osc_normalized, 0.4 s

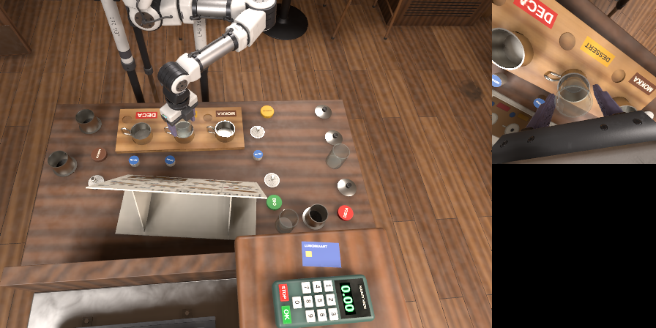R 561 96 82, 0 1 -100, -71 71 0, 70. Base. Camera 1150 193 973, -44 10 -89, 8 99 7

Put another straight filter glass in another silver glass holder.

[0.018, 0.007, 0.189, 0.000, 0.000, -0.014, -0.27, 0.000, 0.000, 0.000]
